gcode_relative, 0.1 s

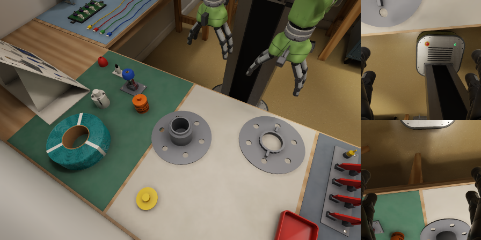R 312 -59 125, 0 0 -100, 0 100 0, 126, tips 18 -74 147, 18 74 147, -18 74 147, -18 -74 147. L 338 189 125, 0 0 -100, 0 -100 0, 126, tips 18 74 147, 18 -74 147, -18 -74 147, -18 74 147. Base. Camera 837 227 576, -40 -35 -85, -59 80 -5

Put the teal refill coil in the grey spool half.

T1 G91 G1 X0.3 Y0.2 Z-0.1
T2 G91 G1 X0.3 Y0.2 Z-0.2
M100 (base) 15.5 2.0 3.2
